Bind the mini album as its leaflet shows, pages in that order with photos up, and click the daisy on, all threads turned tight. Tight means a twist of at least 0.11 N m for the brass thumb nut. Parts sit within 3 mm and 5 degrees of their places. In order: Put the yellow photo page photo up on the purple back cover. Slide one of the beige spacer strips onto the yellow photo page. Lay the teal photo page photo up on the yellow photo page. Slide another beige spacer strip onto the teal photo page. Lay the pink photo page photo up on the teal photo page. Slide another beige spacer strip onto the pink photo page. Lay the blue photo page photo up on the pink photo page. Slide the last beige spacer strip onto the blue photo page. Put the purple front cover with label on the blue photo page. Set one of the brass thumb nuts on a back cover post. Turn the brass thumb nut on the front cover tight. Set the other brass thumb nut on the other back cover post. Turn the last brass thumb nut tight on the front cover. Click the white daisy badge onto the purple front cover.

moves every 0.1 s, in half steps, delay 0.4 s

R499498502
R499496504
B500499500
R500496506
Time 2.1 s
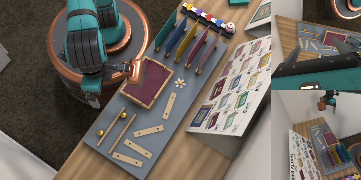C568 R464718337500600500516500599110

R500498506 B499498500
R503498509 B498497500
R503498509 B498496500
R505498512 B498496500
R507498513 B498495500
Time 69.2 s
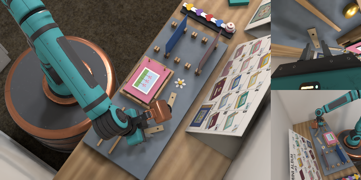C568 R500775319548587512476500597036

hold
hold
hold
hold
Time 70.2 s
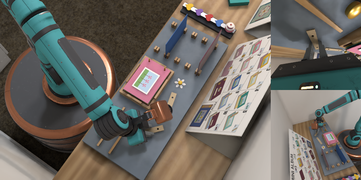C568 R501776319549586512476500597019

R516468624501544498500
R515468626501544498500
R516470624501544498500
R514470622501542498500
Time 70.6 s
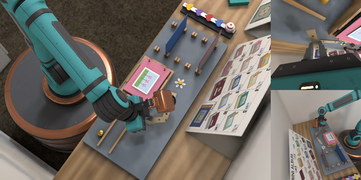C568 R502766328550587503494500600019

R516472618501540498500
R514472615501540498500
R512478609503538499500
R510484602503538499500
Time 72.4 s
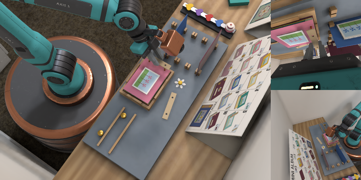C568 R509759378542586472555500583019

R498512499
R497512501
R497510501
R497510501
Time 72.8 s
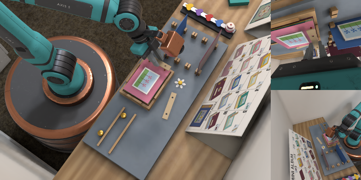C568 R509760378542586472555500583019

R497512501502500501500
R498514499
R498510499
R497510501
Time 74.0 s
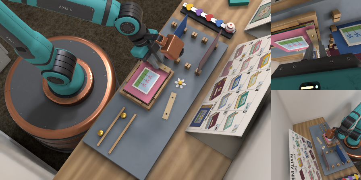C568 R509764378541587472555500583019

R497500501
R497504501
R497508501
R498510499
R498512499
R498510499
hold
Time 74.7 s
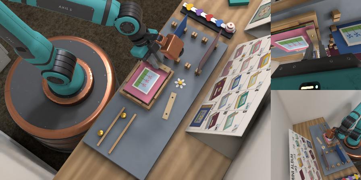C568 R509764378541587472555500583019

R497500501
hold
hold
R498498499500500500510
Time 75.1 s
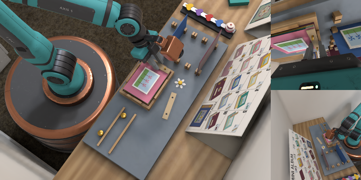C568 R509767378542587472555500583019

R498498499500500500509
hold
hold
hold
hold
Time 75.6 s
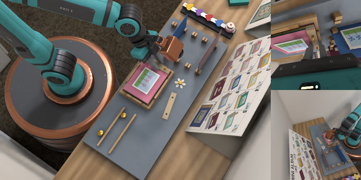C568 R509767378541587472555500583028

R499470502499496497500
R499446502500490494500
R501440503502480488500
R503456503503470484500
R505474504504462480500
R505482504505458478500
R505484504505458476500
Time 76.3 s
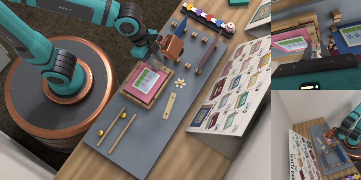C568 R509763378543586473554500584028

R505484504505458476500
R503484503503460476500
R503482503503460478500
R503482505503458478500
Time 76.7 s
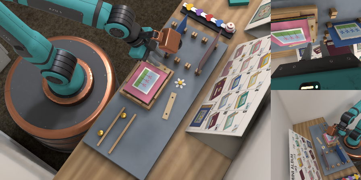C568 R510758379555582484536493593028

R503484505505458478500
R503484505505458476500
R501484504505458476500
R501482504505458476500
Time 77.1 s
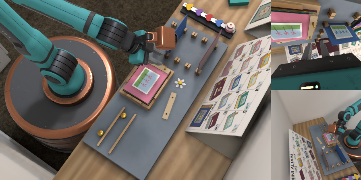C568 R511756380566575499515488598028

R500482506505458476500
R500484506505458476500
R500484506503458478500
R498484506503458478500
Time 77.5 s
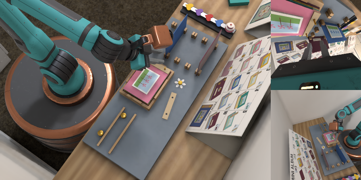C568 R512753380574565520486486598028

R500486508505458478500
R499488510505458476500
R500490515505458476500
R499492516505458478500
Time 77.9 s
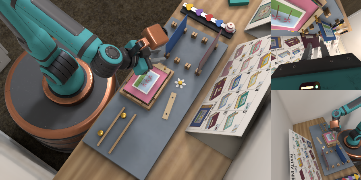C568 R512750381574554540461487591028

R500494519505458478500
R503498518506460481500
R501500517505464483500
R500500515504470487500
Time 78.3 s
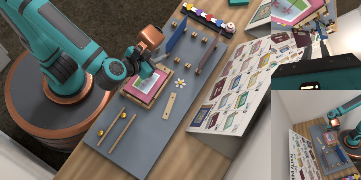C568 R512748383569543558439492579028

R498500512503480490500
R500498508502488494500
hold
hold
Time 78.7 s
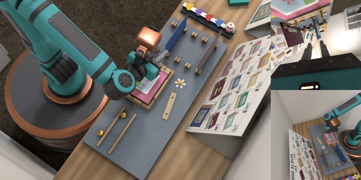C568 R513748386559534573422499563028

hold
R506508514
R514516528
R522522538
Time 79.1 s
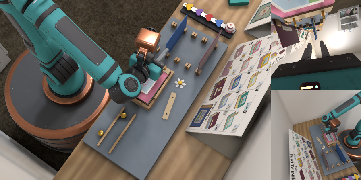C568 R513748387553531579417502555028

R524522539
R519518533
R513512525
hold
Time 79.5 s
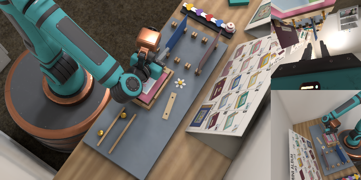C568 R514749389553531579417502555028

hold
R499498502
R499498502500500500472
hold
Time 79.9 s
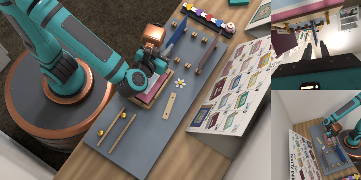C568 R518753395553531579416502555028

hold
hold
hold
hold
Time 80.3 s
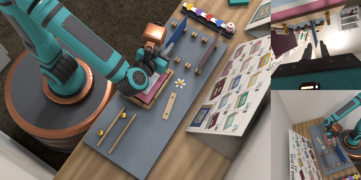C568 R518753395553531579417502555027

R496470499499500502500
R490444491501500504500
R475426467505502516500
R459428443513506527500
R453440429517508539500
R456454426520508542500
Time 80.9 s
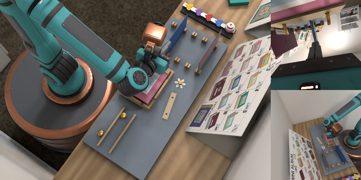C568 R518753395553531579417501555000

R465472430522508545500
R472486435522508545500
R479494439521508546500
R481498442520506544500
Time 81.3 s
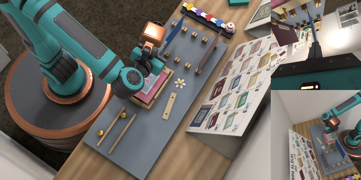C568 R513741388551533580419488557000

R482504444520506544500
R483508447520508544500
R484512449520508544500
R484514449520508544500
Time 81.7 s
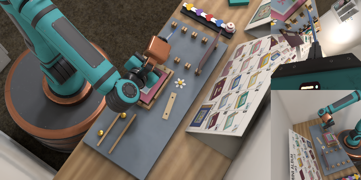C568 R508738376546536582428461557000

R484516449520508544500
R486516450520508544500
R486516450519506546500
R486516450520506544500
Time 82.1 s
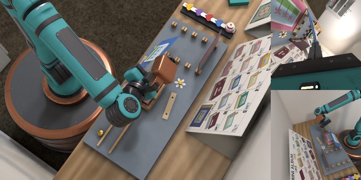C568 R505739367540537584444437554000

R486516450520508544500
R486514452520508544500
R489514461520508544500
R491514474520506544500
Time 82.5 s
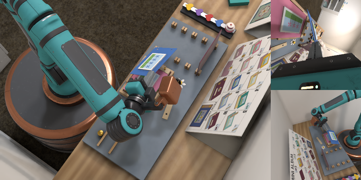C568 R503742358534536587465419547000

R494510486518506541500
R495508496515506538500
R496506501512506529500
R497502503508504521500
